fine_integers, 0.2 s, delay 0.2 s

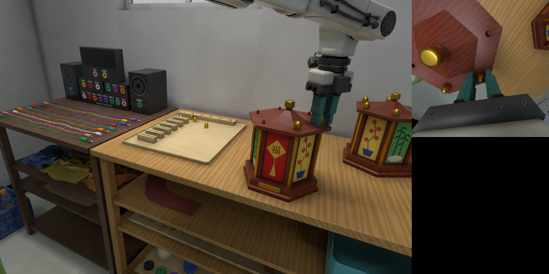R 551 -516 210, 0 0 -100, 72 -69 0, 25. Base. Camera -140 -537 415, 82 42 -39, 46 -89 3
55122,-51625,21012,28863,12367,7,2535,0,0,0

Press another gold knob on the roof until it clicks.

55103,-51653,23406,28866,12373,-10,35,0,7,1
